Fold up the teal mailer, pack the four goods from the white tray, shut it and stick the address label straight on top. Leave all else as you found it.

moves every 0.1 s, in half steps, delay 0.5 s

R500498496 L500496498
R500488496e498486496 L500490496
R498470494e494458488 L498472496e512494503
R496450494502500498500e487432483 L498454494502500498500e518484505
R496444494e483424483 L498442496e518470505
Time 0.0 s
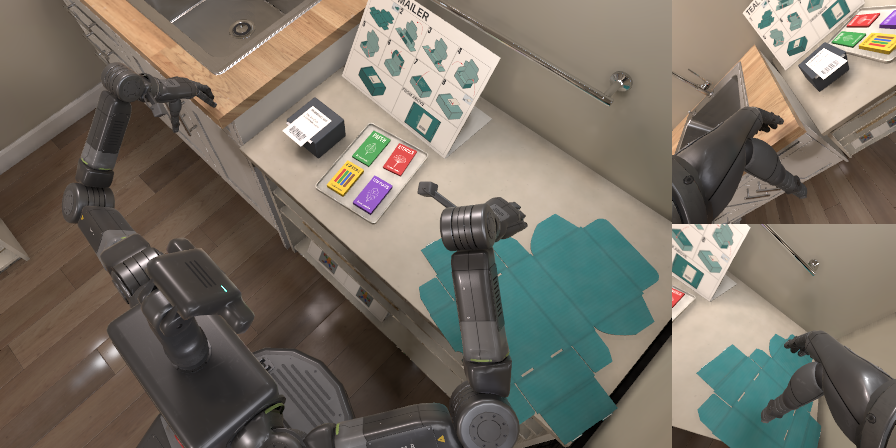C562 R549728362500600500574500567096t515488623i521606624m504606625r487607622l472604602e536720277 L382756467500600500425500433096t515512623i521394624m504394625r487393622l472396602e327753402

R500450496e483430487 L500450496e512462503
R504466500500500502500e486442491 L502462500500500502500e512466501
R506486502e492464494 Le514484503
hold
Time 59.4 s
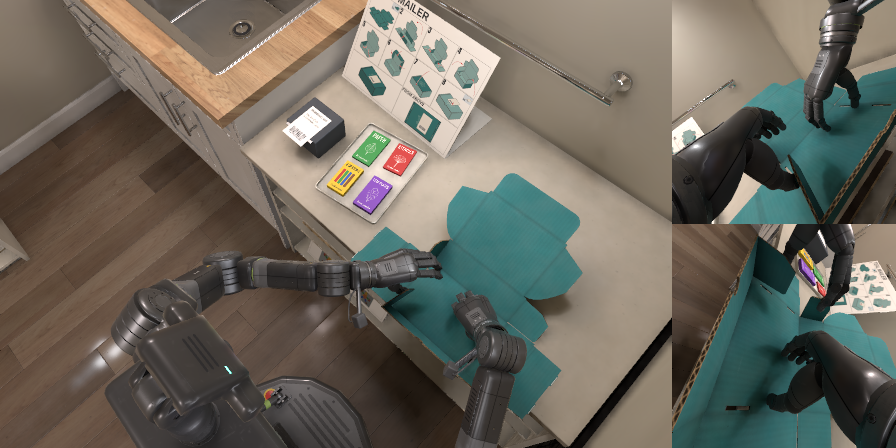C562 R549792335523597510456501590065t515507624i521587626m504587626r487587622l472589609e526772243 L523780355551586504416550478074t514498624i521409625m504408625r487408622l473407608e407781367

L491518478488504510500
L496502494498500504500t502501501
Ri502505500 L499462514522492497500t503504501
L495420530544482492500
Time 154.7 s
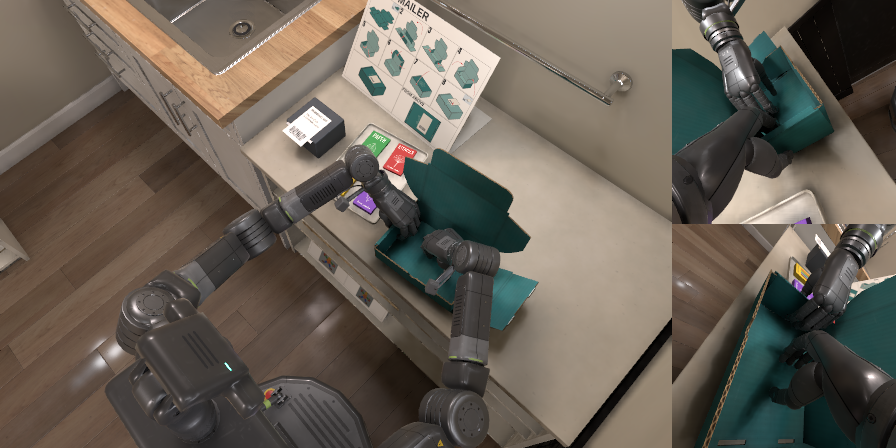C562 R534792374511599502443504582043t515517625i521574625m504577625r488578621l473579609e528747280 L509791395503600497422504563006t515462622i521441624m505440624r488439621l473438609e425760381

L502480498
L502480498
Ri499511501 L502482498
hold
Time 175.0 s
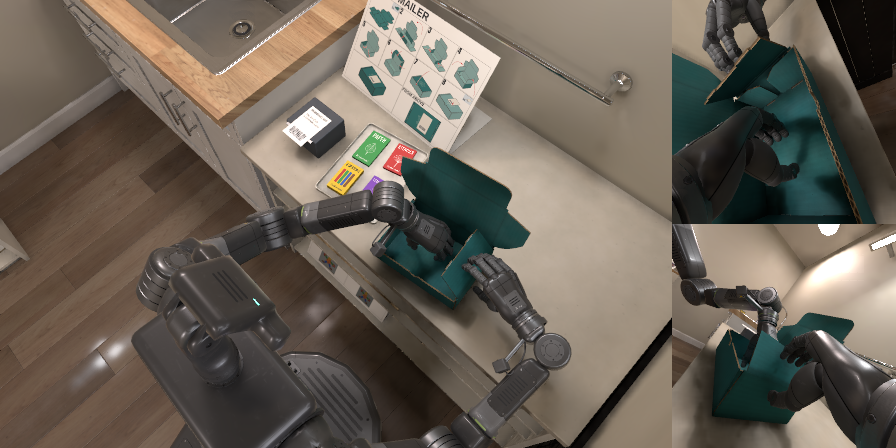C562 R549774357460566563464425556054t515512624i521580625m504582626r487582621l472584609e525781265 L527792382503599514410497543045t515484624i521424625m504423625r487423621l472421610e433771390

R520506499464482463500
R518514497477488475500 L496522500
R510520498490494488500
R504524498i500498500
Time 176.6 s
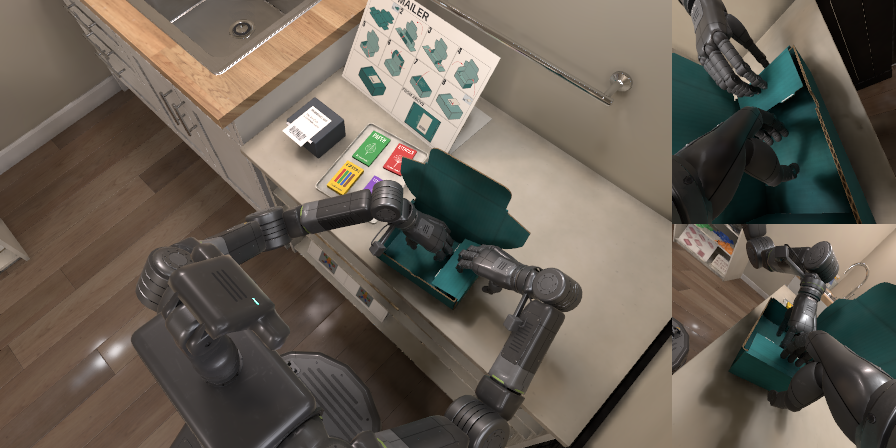C562 R551780358482597517429476566056t515512624i521582625m504583625r487582621l472584609e539762277 L527792382503599514410497544045t515484624i521423625m504423625r487423621l472421610e433771390

R502512510492498492500t500504500r500501500
R502512510492498492500t500505499i500496500m500498499r500499500l500503500
R502510508494498494500t500505499r500499500
R502510506496500496500t500505499i500494500m500497500l500501500 Li501488500
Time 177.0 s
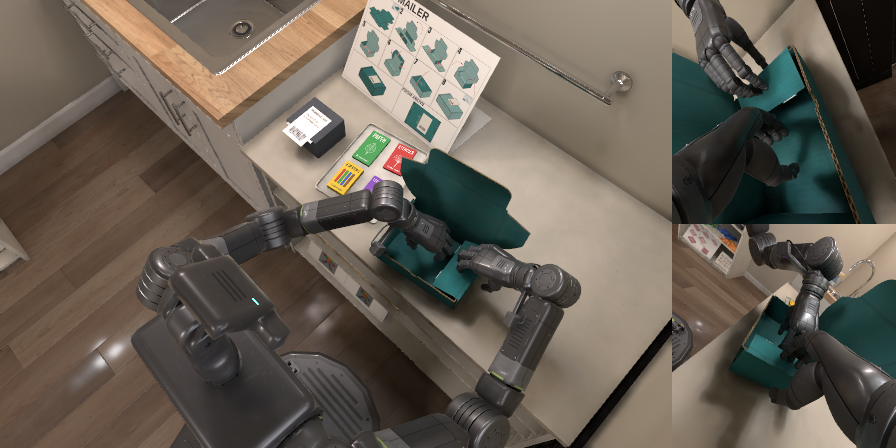C562 R551781359485598514427479566050t515517624i521581626m505583625r488578621l472578609e540761278 L527792382503599514410497544045t515484624i521423625m504423625r487423621l472421610e433771390

Rm500497501
Rm499498500
hold
hold
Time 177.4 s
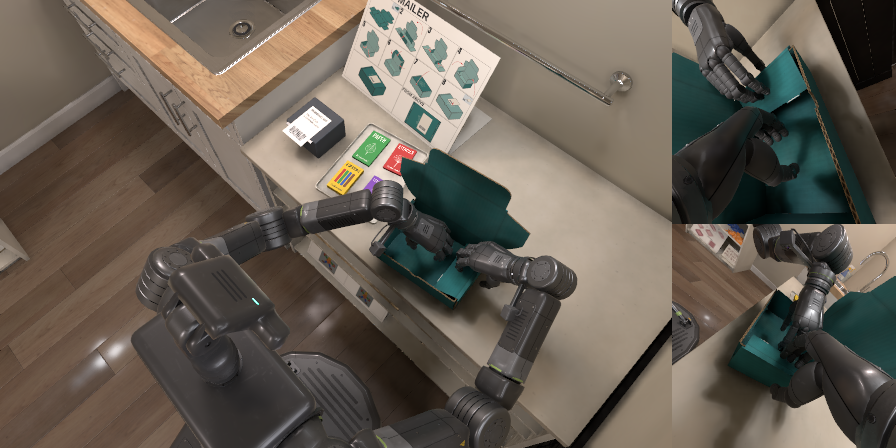C562 R552782360489599509425486565044t515522624i521580625m505582625r488578621l472577609e540759280 L527792382503599514410497544046t515484624i521423625m504423625r487423621l472421610e433771390

Rm500499500 Li501489501
R502504502500500498500
R500510502498500498500 Li501489502
R496520504498500496500
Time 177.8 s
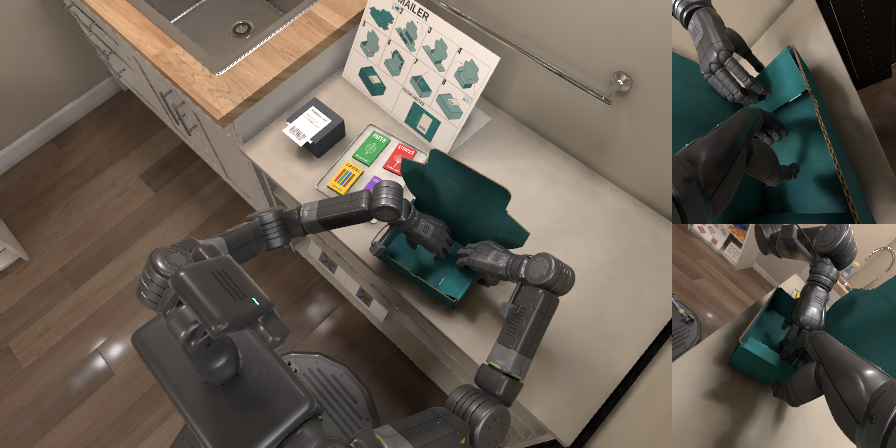C562 R552783361491599508425488565038t515526623i522578625m504580625r488578621l472577609e540758281 L527793382503599514410497544046t515484624i521422625m504423625r487423621l472421610e433771390

R494528506496500494500t500502500i499495500m500498500l500499500
R492530506496500494500l500497500
R494528506496502494500t500502500m500498500
R494526504496502494500t500502500i500496500m500498500l500497500
R496518504t500502500m500498500
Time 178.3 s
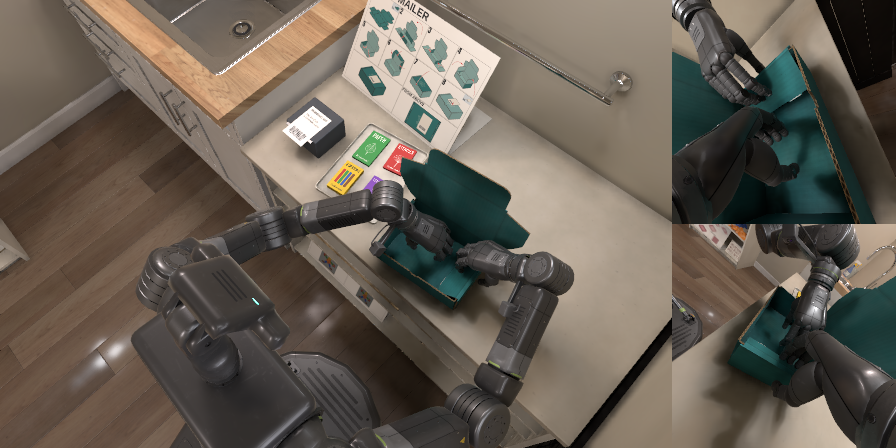C562 R552784361492599507425490565037t515526623i521577625m504579625r488578621l472577609e540759282 L527792382503599514410497544045t515484624i521423626m504423625r487423621l472421610e433771390

Rt500504499i500496499m500498500r500499500l500498500 Li501488500
Rt500506499i500496499m500498500
Rt500508498i500496499
Rt501509498i500495499m500498499r500499500
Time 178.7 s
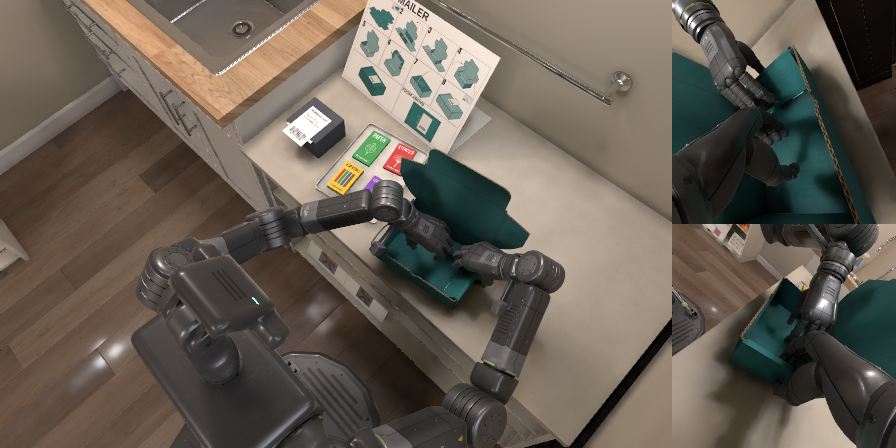C562 R551789362496600504425494566033t516528623i521575625m504577625r488578621l472574609e539760282 L527792382503599514410497544045t515484624i521423626m504423625r487423621l472421610e433771390

Rt501510498l500499500
Rt501510498i500494500m500498500r500498500
R500500500t501511497i500494499m500498500
R500500500t501513497i500493499m500497500r500498500l500499500
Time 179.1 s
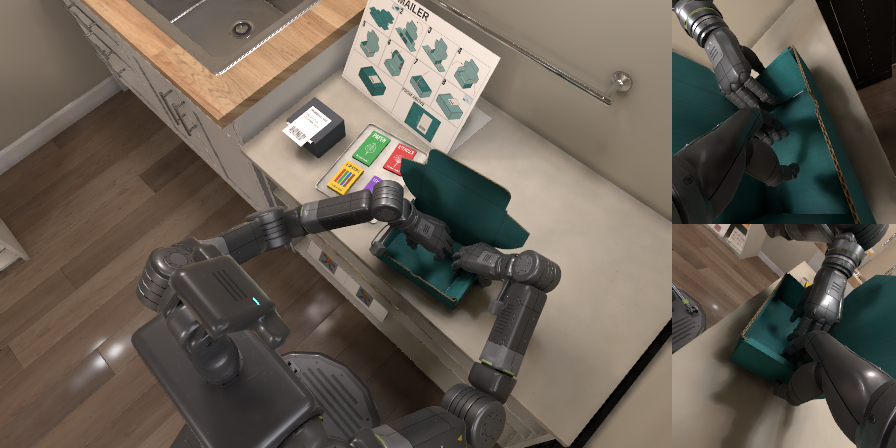C562 R550790362497600503425496566031t515528624i521573625m504575625r488577621l472572609e538760282 L527792382503599514410497544045t515484624i521423625m504423625r487423621l472421610e433771390

R502498498t501514496i500493498r500498500l500498500
Rt501514496i499493499m500497500r500498500 Li501487501
R502498498t501515495i499492498m500497499r500498500l500498500
R502496500t502515495i500492498m500497499r500498500
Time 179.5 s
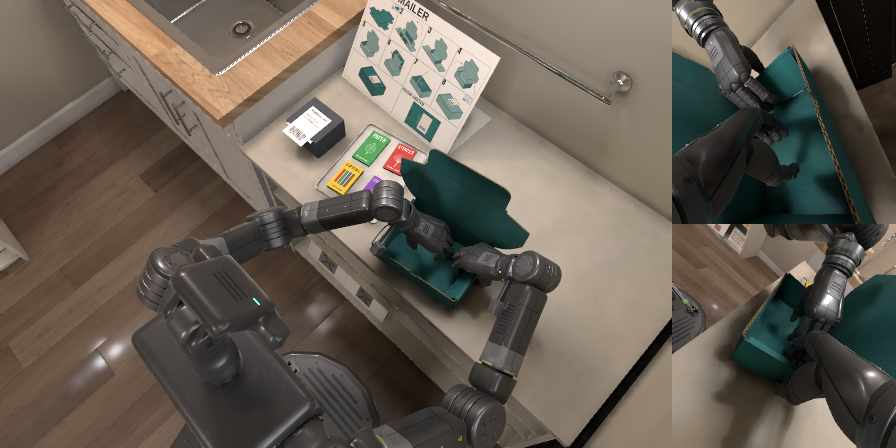C562 R551790362497600503425496566027t516530623i521571625m504573625r488575621l472572609e538760282 L527792382503599514410497544045t515484624i521424625m504423625r487423621l472421610e433771390

R502496498t502516495i500491498m500497499r500498500l500498500
R502496498t502516494i500490498r500498500
R502494498t502517494i499489498m500496499r500497500
R502492500t502518493i499487497m500495499
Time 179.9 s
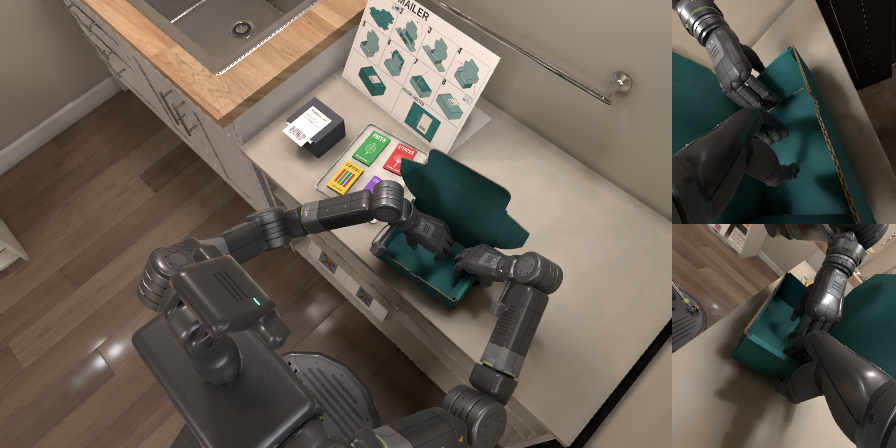C562 R551791362497600503425496566021t515533623i521568625m504570624r488573621l472570609e538760282 L527792382503599514410497544045t515484624i521424625m504423625r487423621l472421610e433771390

R502490500t502519493m500494499r500497499
R500490500t503521492i500486496m500494499r500497499l501498500
R500488500t503522491i500486496m501494498
R498488500t503524490i500485496m501493498l500498500
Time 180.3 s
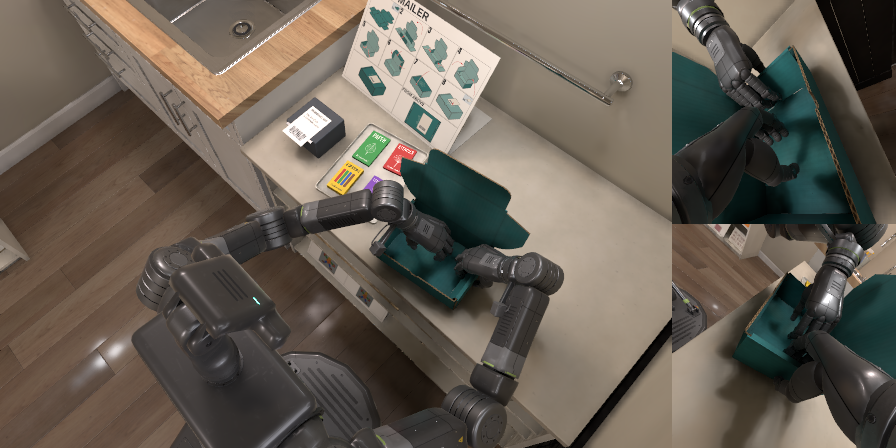C562 R552790361497600503425495566019t515535623i521569625m504570624r488571621l472568609e538760282 L527792382503599514410497544045t515484624i521423625m504423625r487423621l472421610e433771390

R498488500t503525489r500498500l500498500
Rt503526488i499485495m500494498r500498500
Rt504527487i499485495m500494498r500498500l500498500
Rt504527487r500498500l500498500
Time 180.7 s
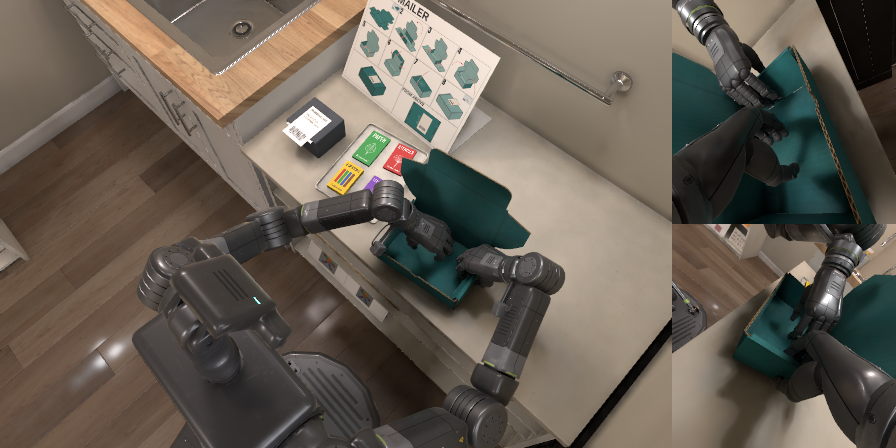C562 R552790361497600503425496566016t515536623i521566625m504568625r488568621l473567609e539760282 L527792382503599514410497544045t515484624i521423625m504423625r487423621l472421610e433771390

Rt504528486i500488496m500496499r500498500l500498500
R494490504t505529485i500487495m500496499r500497500
Rt505530484i500487495m500496499l500498500
Rt505531483i499486495m500495499r500497500
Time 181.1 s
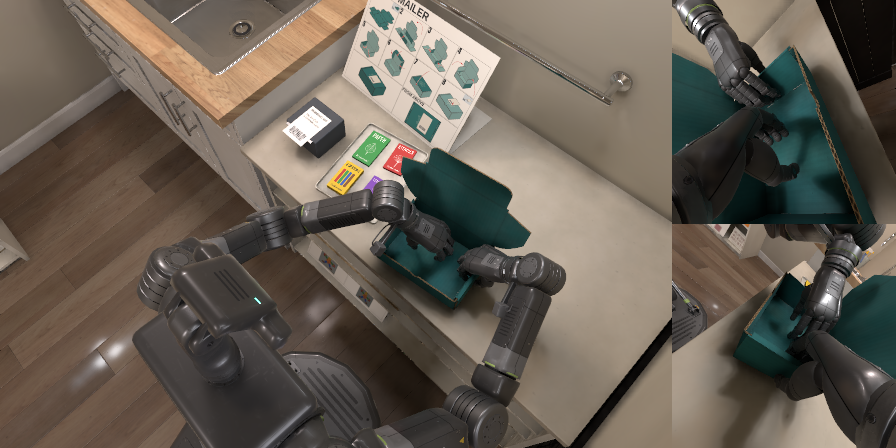C562 R552790361497600503425496566009t515539623i521562624m504564624r488566621l473564609e539760281 L527792382503599514410497544045t515484624i521423625m504423625r487423621l472421610e433771390

R494490504502498504500t505532482i499485494m500494498r500497499l500497499 Li501486501
R496488502506498508500t505533481i499484494r500497499
R496486502508500510500t506535481m500494498
R496486502508500510500
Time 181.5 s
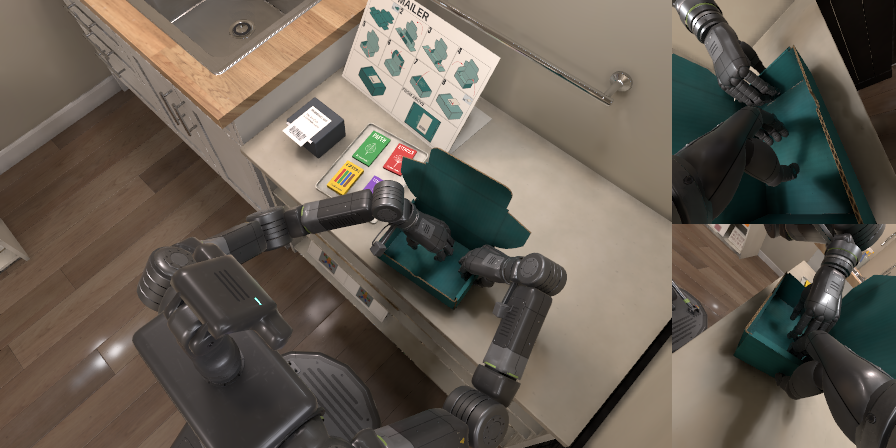C562 R553790361497600503425496566004t515540623i521559624m504561623r488563621l473563609e539760281 L527792382503599514410497544045t515484624i521424625m504423625r487423621l472421610e433771390

R498484502508500510500t506535480 Li501486500
R498484502508500510500l501498500
R496484502
hold
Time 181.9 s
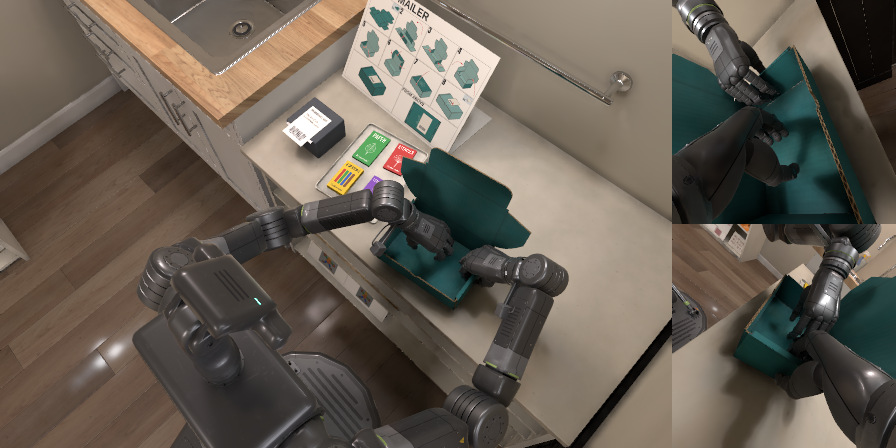C562 R553790361493600505425492565004t515540623i521558624m504560623r488561620l472562609e539760281 L527792382503599514410497544045t515484624i521423626m504423625r487423621l472421610e433771390

hold
R494490504498500496500 Lt500495500i500500501m500505500r500505500l500503500
R494492506494500490500 Li500503501
R492494506489500484500 Lt500495500i500504500m500505500r500505500l500503500
